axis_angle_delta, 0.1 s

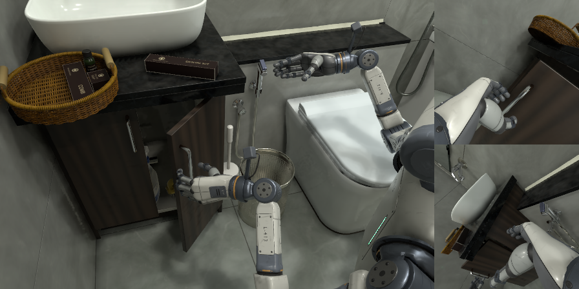R 431 -327 695, 43 89 -15, 88 -45 -16, 96, tips 15 -12 123, 21 106 124, 4 106 125, -13 107 122, -28 104 102. L 550 34 542, 83 -46 -32, -49 -87 -1, 44, tips 15 -17 124, 21 -76 125, 4 -76 125, -12 -77 121, -28 -79 109. Camera 206 490 1165, 37 -63 -68, -86 -50 0

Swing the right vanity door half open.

right position: 0.0 0.0 0.0
left position: -0.8 0.4 0.0; gripper: 4.4; thumb: 0.0 0.0 0.0; index: 0.0 0.0 0.0; middle: 0.0 0.0 0.0; ring: 0.0 -0.1 0.0; little: 0.0 0.1 0.0
